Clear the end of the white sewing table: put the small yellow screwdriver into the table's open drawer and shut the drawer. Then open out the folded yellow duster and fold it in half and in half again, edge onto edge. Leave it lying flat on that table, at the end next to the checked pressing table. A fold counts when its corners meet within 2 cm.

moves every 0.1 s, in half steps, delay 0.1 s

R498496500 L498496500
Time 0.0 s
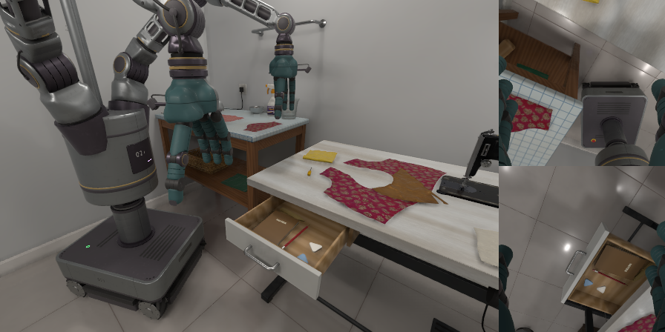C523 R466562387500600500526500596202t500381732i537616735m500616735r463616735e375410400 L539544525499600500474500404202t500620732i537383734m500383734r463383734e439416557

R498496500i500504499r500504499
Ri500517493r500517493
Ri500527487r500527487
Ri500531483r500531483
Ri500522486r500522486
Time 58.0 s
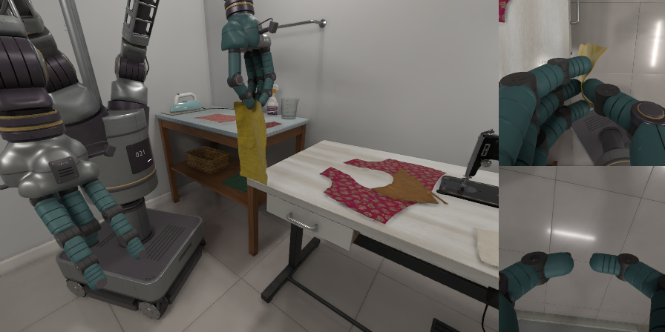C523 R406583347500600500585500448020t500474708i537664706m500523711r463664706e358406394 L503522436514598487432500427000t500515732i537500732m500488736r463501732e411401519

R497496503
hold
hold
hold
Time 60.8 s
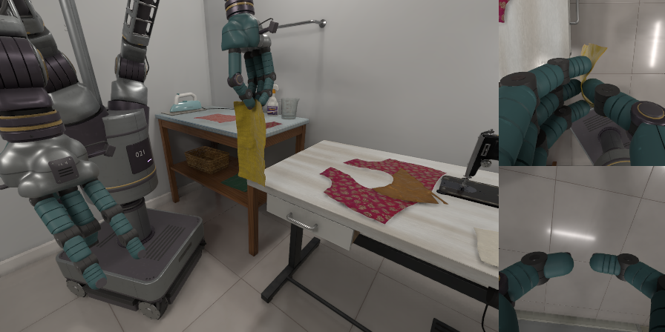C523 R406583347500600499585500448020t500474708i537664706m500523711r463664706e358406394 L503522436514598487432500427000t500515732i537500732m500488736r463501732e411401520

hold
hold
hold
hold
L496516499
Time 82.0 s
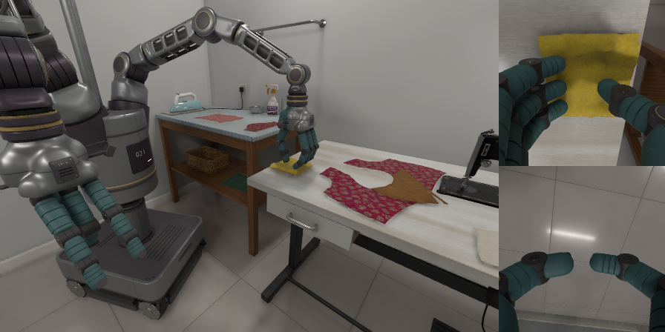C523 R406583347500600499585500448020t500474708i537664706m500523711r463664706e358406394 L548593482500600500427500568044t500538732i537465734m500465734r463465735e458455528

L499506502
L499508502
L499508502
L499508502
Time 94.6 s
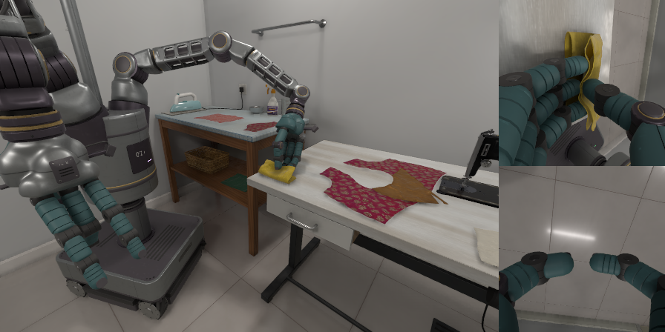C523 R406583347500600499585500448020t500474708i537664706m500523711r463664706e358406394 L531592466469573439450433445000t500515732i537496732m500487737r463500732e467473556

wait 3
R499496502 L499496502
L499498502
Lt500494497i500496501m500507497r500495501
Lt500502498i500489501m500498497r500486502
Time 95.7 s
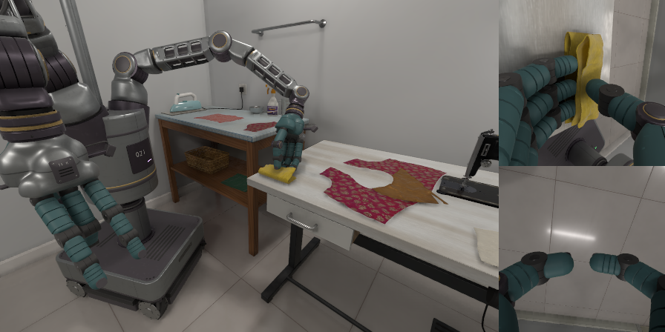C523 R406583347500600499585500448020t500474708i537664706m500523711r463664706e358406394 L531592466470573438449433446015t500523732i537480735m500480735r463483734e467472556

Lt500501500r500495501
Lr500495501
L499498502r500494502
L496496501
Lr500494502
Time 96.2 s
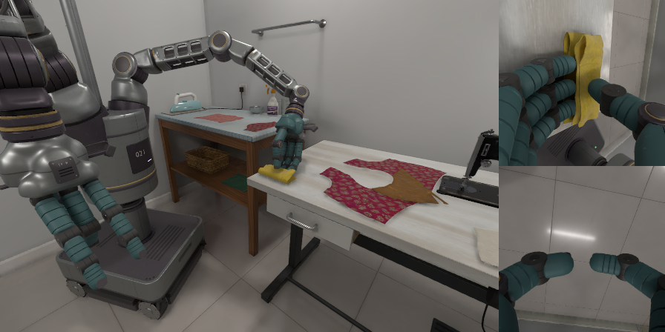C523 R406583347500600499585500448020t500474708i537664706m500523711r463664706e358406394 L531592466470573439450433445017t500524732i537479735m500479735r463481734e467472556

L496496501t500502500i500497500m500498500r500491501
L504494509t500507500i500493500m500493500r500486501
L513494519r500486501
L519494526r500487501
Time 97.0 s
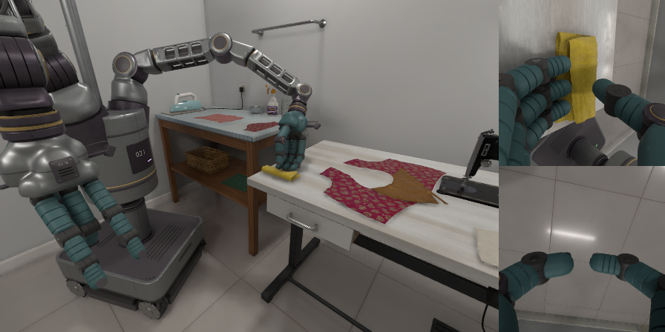C523 R406583347500600499585500448020t500474708i537664706m500523711r463664706e358406394 L536590472470573439450433445030t500531732i537472735m500472735r463468734e468475557

L507480513512500489500t500512500i500488500m500489500r500482501
L499468502520500480500r500482501
L494460500525500475500
L493456496528502472500t500502500r500499500
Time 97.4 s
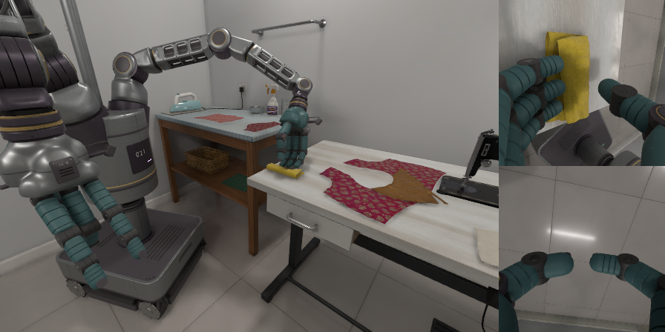C523 R406583347500600500585500448020t500474708i537664706m500523711r463664706e358406394 L538587473476581446444443439052t500541732i537461735m500461735r463451735e464460555

L493454496528500474500r500508500
L493462496526500479500r500510500
L495470497521500484500r500508500
L498482500512502491500
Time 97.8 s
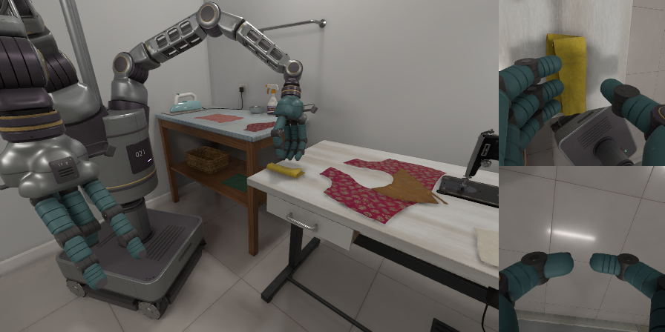C523 R406583347500600500585500448020t500474708i537664706m500523711r463664706e358406394 L537580473491592461437465431054t500542732i537460735m500461735r463457735e456441547

hold
hold
hold
hold
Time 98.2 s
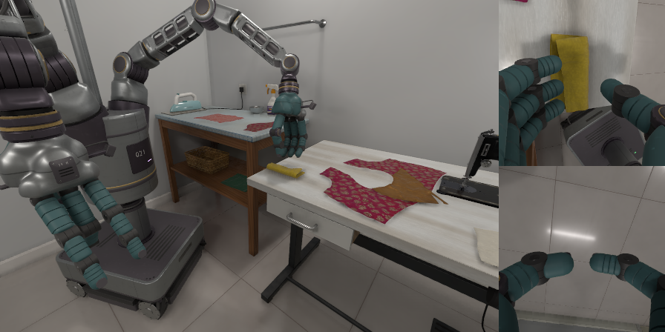C523 R406583347500600499585500448020t500474708i537664706m500523711r463664706e358406394 L537579473494593464435469430054t500542732i537460735m500461735r463460735e455440545

hold
L485504489510500498500
L473512476519502495500
L460518457528502495500
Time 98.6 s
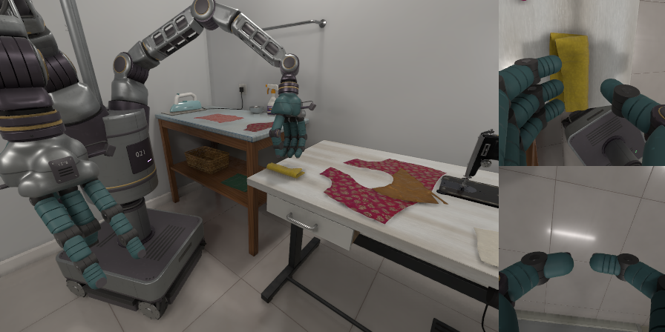C523 R406583347500600499585500448020t500474708i537664706m500523711r463664706e358406394 L535580471494595470435473429054t500542732i537460735m500460735r463460735e453439540

R498498500 L457520455533502493500
R499496502 L455524454537504492500
L458522459535504491500
L469522469527502493500
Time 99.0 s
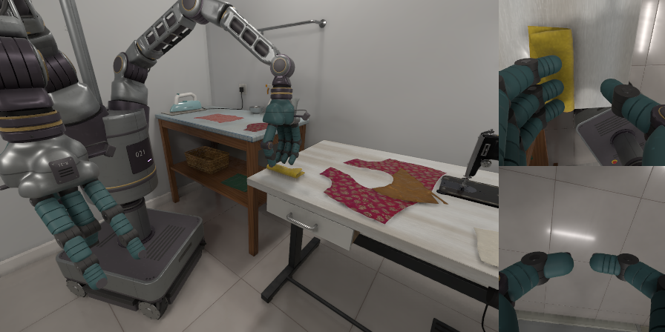C523 R406583347500600499585500448020t500474708i537664706m500523711r463664706e358406394 L527586463498600492433493426054t500542732i537460735m500460735r463460735e446438518

L481520482517502496500
L490524494
R501496504 L496526501
L499522504500502498500
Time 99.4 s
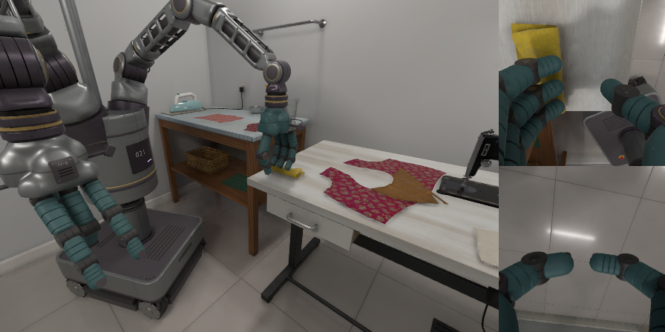C523 R406583347500600499585500448020t500474708i537664706m500523711r463664706e358406394 L524591461500600500432500427054t500542732i537460735m500460735r463460735e444442509

R500496502 L502514508498506499500
L503504512498510500500
L506498517500512500500
R499496502 L506496517500512500500
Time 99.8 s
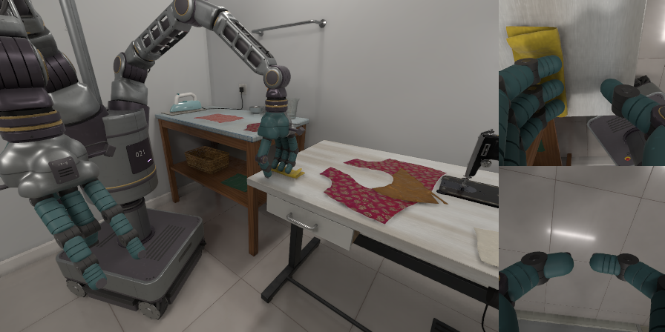C523 R406583347500600499585500448020t500474708i537664706m500523711r463664706e358406394 L526593462500600500427500432054t500542732i537460735m500460735r463460735e445443510

L506496517500510500500
L503496514500506500500
hold
hold
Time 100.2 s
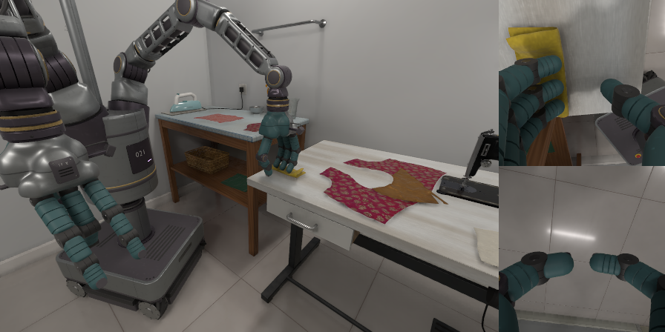C523 R406583347500600499585500448020t500474708i537664706m500523711r463664706e358406394 L526593464500600500424500435054t500542732i537460735m500460735r463460735e446443512

hold
L499494502
L499490504500502500500
L504490507
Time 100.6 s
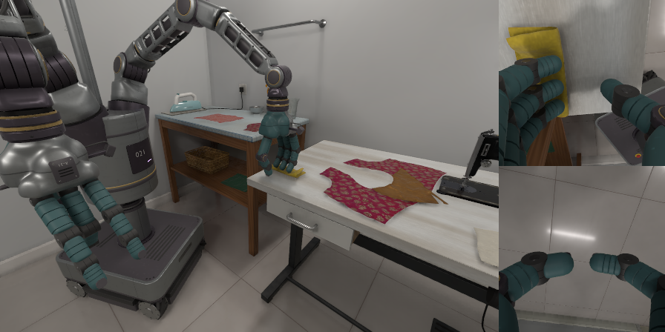C523 R406583347500600500585500448020t500474708i537664706m500523711r463664706e358406394 L526593464500600500424500435054t500542732i537460735m500460735r463460735e446443512

L507494511500502500500
L507498513500502500500
L507498513498504500500
L507496513
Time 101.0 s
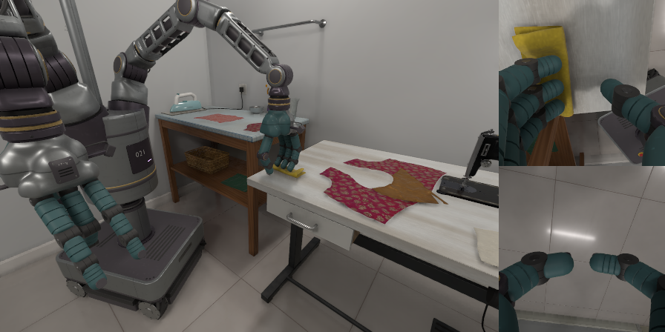C523 R406583347500600500585500448020t500474708i537664706m500523711r463664706e358406394 L528593466500600500423500436054t500542732i537460735m500460735r463460735e447443514

L507494513500502500500
L504496507
L501496504
hold
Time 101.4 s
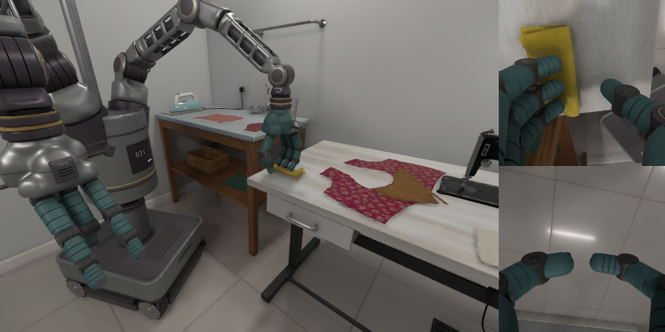C523 R406583347500600499585500448020t500474708i537664706m500523711r463664706e358406394 L529592468500600500422500437054t500542732i537460735m500460735r463460735e448444514

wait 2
L499484504t500502500i500498500m500498500r500498500
L502474510t500506500i500494500m500494500r500494500
L508476523498500500500
L513488536497498503500e518508530
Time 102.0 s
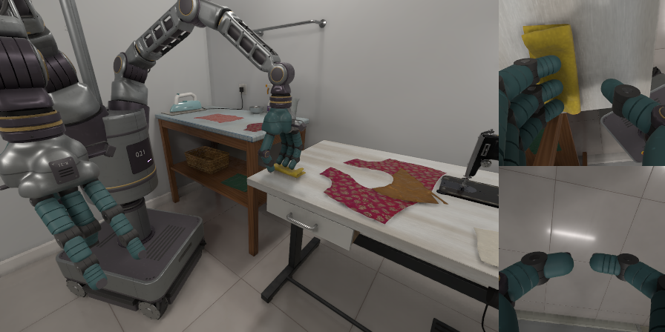C523 R406583347500600500585500448020t500474708i537664706m500523711r463664706e358406394 L530589469500600500422500437061t500546732i537456735m500457735r463456735e447441516

L516498545e522512538
L518500545497496503500e521514532
R499496502 L511506536
L508510525
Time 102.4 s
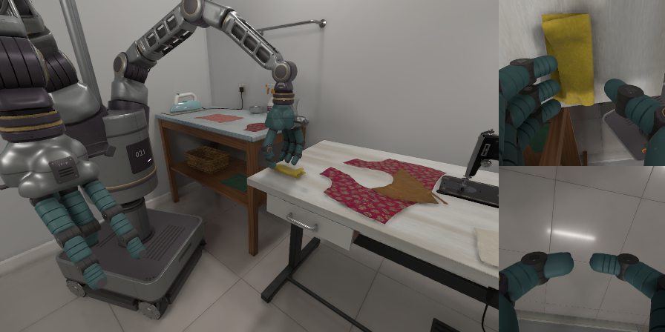C523 R406583347500600499585500448020t500474708i537664706m500523711r463664706e358406394 L533590477498600498424497436065t500548732i537454735m500455735r463454735e450442523

L502518510
L499520504500500500500
L499514502
hold
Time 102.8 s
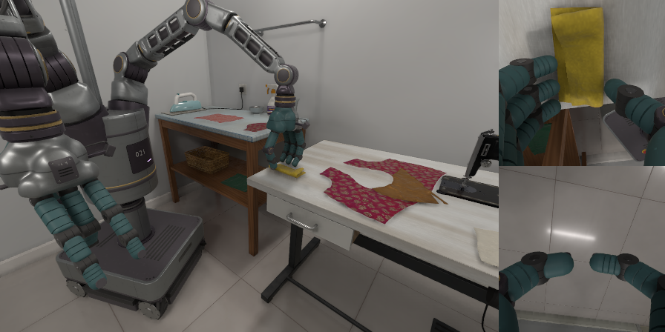C523 R406583347500600499585500448020t500474708i537664706m500523711r463664706e358406394 L534594478497600498424497436065t500548732i537454735m500455735r463454735e452445523

hold
hold
hold
L499500502
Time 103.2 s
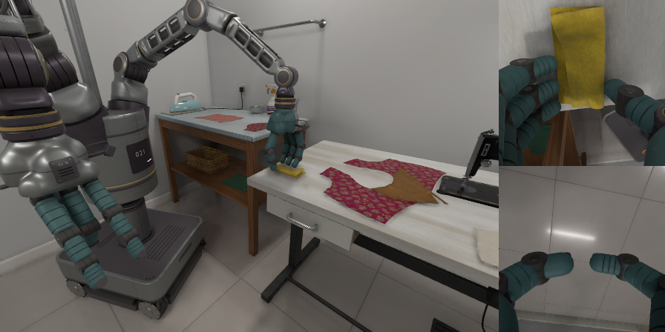C523 R406583347500600499585500448020t500474708i537664706m500523711r463664706e358406394 L534594479498600498424497436065t500548732i537454735m500455735r463454735e452445523

L499506502
R499496502 L499508502
L498508500
L499496502
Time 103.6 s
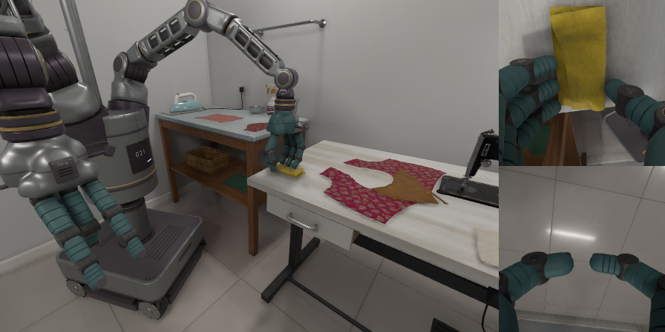C523 R406583347500600499585500448020t500474708i537664706m500523711r463664706e358406394 L534595479498600498424497436065t500548732i537454735m500455735r463454735e452446523

hold
L499496502
hold
hold
hold
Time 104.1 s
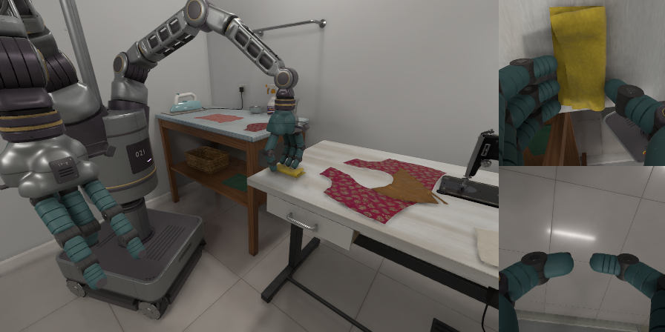C523 R406583347500600499585500448020t500474708i537664706m500523711r463664706e358406394 L534595479498600498424497436065t500548732i537454735m500455735r463454735e452446523

L499498502t500498500i500502500m500501500r500502500
L499500502499500502500t500497499m500502499
L500498502t500494498i500503499m500504499r500504499
L503498503497500503500t500492498i500504499m500504499r500504499
L501498506497500503500t500491498i500505499m500505499r500505499
L504496507495500503500t500491498i500505499m500505499r500505499
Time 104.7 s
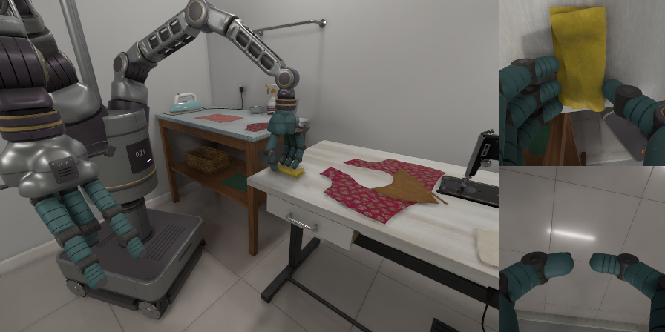C523 R406583347500600499585500448020t500474708i537664706m500523711r463664706e358406394 L534595479496600497424495436055t500542730i537458734m500458734r463458734e453447524

L504496507495500503500t500493499i500505500m500505500r500505500
L504496507495500505500t500495500i500504500m500504500r500504500
L501496506t500495500i500504500m500504500r500504500
L501496504497500503500t500495500i500504500m500504500r500504500
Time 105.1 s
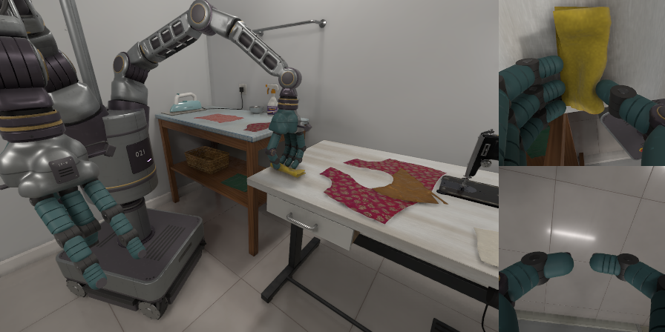C523 R406583347500600499585500448020t500474708i537664706m500523711r463664706e358406394 L535595480493600494424491436042t500534729i537463734m500464733r463463734e455449527

L501496504i500504500m500504500r500504500
Lt500499500
Lt500501501
Lt500502501
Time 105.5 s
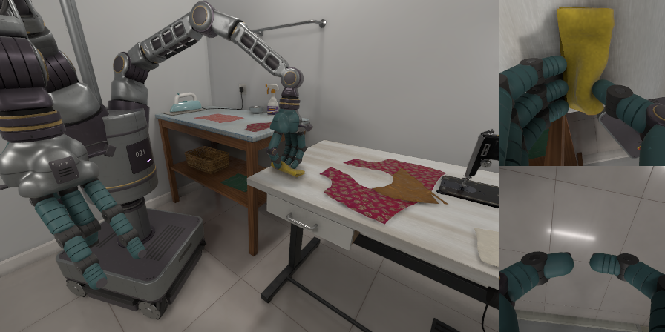C523 R406583347500600499585500448020t500474708i537664706m500523711r463664706e358406394 L536595480492599493424489436034t500530729i537467734m500468733r463467734e456450527

Lt500503502m500500501r500500501
Li500500501
L499496502t500502501
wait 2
L496494501t500502500i500499500m500499500r500498500
L496490499t500507500i500495500m500494500r500494500
L496480499501500498500t500510501i500492500m500491500r500491500
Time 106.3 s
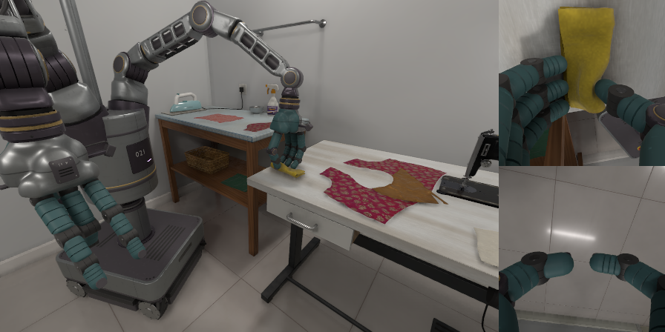C523 R406583347500600499585500448020t500474708i537664706m500523711r463664706e358406394 L535595480492599493424489436039t500534731i537467735m500467734r463467734e455449527

L496472499506500492500i500492500m500492500
L496464499510500489500t500506500
L496462499510500489500t500503500
L499472502508500492500
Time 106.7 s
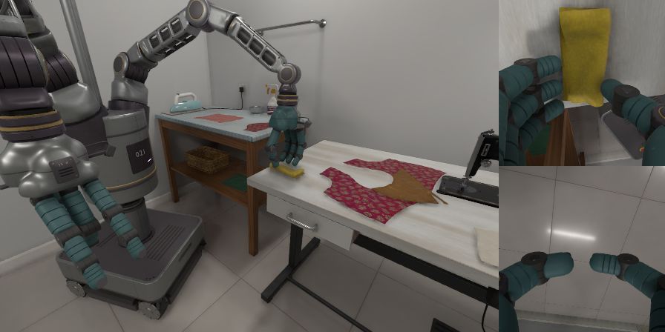C523 R406583347500600500585500448020t500474708i537664706m500523711r463664706e358406394 L535588479498600498424497435057t500544732i537458735m500459734r463459734e451442524

hold
hold
hold
L498496499500518500500t500502500i500498500m500498500r500498500
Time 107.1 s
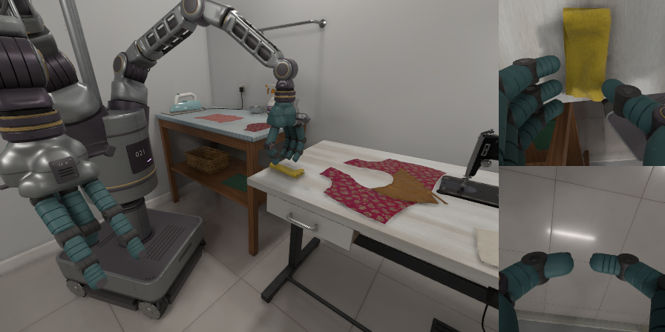C523 R406583347500600499585500448020t500474708i537664706m500523711r463664706e358406394 L535588480500600500424500436058t500544732i537458735m500458734r463459734e449441522

L499494494500538500500t500508500i500493500m500492500r500492500
L500494492500550500500t500513500i500488500m500487500r500487500
L502494491500554500500t500515500i500486500m500485500r500485500
L500496494500556500500m500490500
